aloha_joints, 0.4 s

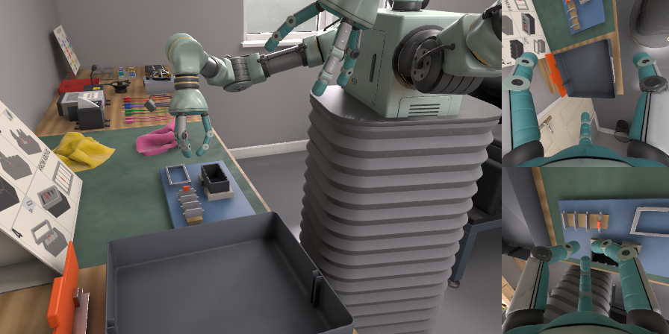R joints 69 17 -58 91 -143 119 -44, 521 -2 151, -1 33 -94, -36 -88 -30, 21, tips 0 -18 146, 16 9 147, -16 9 147. L joints 3 122 38 141 -79 79 -114, 307 249 394, 40 -16 -90, -85 -43 -30, 142, tips 0 82 147, 71 -41 147, -71 -41 147. Torso joints 406. Base. Camera 489 844 513, -12 -89 -44, -99 13 1
[0.059, 2.127, 0.663, 2.463, -1.380, 1.386, -1.998, 1.00, 0.000, 0.082, 0.147, 0.071, -0.041, 0.147, -0.071, -0.041, 0.147, 1.196, 0.297, -1.017, 1.581, -2.501, 2.077, -0.770, 0.15, 0.000, -0.018, 0.146, 0.016, 0.009, 0.147, -0.016, 0.009, 0.147, 0.406, 0.000, 0.000, 0.000]

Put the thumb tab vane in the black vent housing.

[0.059, 2.127, 0.664, 2.463, -1.378, 1.385, -1.997, 1.00, 0.000, 0.082, 0.147, 0.071, -0.041, 0.147, -0.071, -0.041, 0.147, 1.309, 0.175, -1.289, 1.375, -2.525, 2.045, -0.386, 0.15, 0.000, -0.019, 0.147, 0.016, 0.010, 0.147, -0.016, 0.010, 0.147, 0.406, 0.000, 0.000, 0.000]
